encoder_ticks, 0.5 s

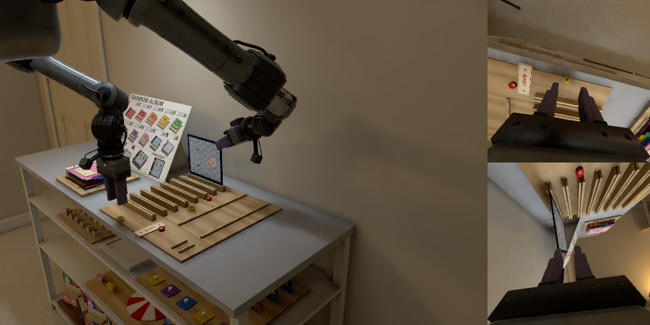R joints 33 44 -44 67 -48 23 23, 572 -236 192, 36 79 -50, -91 41 0, 23. L joints 61 7 -110 86 -66 -27 149, 321 -8 83, 0 0 -100, 34 94 0, 39. Torso joints 630. Base. Camera -513 -706 555, 88 33 -34, 34 -94 -1
2419,2550,1543,2807,1502,2306,2309,23,2746,2122,802,3031,1302,1742,3743,39,630,0,0,2048

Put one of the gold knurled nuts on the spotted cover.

2490,2490,1484,2657,1490,2352,2255,23,2714,2103,773,2969,1362,1735,3691,39,631,0,0,2048
